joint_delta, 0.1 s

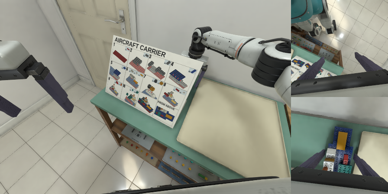R joints 87 22 -103 36 -80 80 49, 636 -292 29, 0 0 -100, -58 -81 0, 118. L joints 133 61 -109 123 -63 95 -119, 340 250 244, 0 0 -100, 0 100 0, 128. Torso joints 332. Base. Camera 146 -7 496, 64 -6 -77, -9 -100 0

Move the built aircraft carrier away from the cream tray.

R506504500507500504504500 B500500500
